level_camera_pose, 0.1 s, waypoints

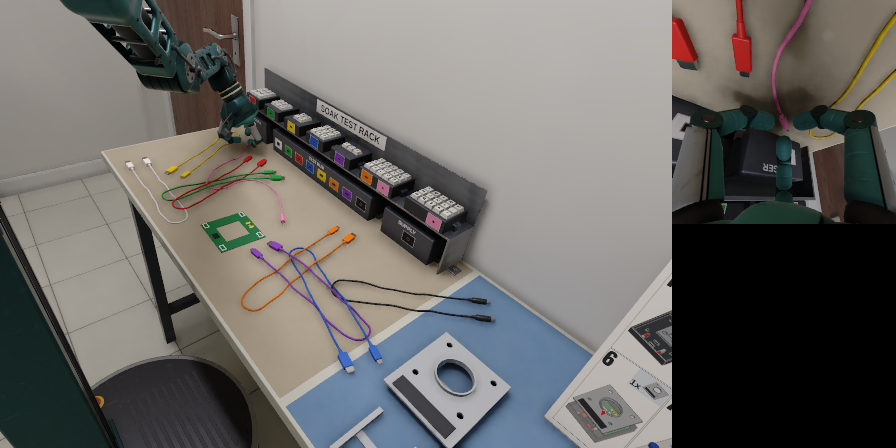R -209 533 1074, 7 93 37, -77 -19 61, 24, tips 0 -21 137, 17 10 137, -18 10 136. Base. Camera 554, 6 60 80, 100 -9 0
R448633518507593537423481561024t500500500i500500500m500500500 B500500500

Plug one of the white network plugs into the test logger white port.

R448632519507593537423481561025i499500500m501499500
